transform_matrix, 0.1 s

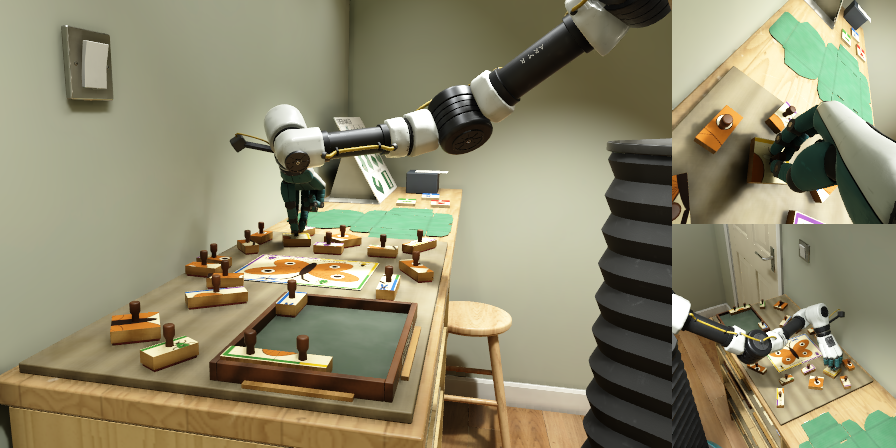R 266 -703 53, 0 0 -100, -78 -63 0, 4, tips 15 38 124, 24 56 125, 7 56 125, -10 40 64, -21 40 57. Base. Camera 900 265 277, -59 -78 -19, -80 60 1
matrix: 0.628 -0.778 -0.001 0.266 -0.778 -0.628 0.003 -0.703 -0.003 -0.001 -1.000 0.053; gripper: 0.004; thumb: 0.015 0.038 0.124; index: 0.024 0.056 0.125; middle: 0.007 0.056 0.125; ring: -0.010 0.040 0.064; little: -0.021 0.040 0.057
base: 0.000 0.000 0.000

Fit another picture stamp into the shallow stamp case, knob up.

matrix: 0.628 -0.778 -0.001 0.267 -0.778 -0.628 0.002 -0.704 -0.003 -0.001 -1.000 0.067; gripper: 0.000; thumb: 0.016 0.048 0.120; index: 0.022 0.051 0.123; middle: 0.006 0.052 0.123; ring: -0.010 0.040 0.061; little: -0.020 0.041 0.055
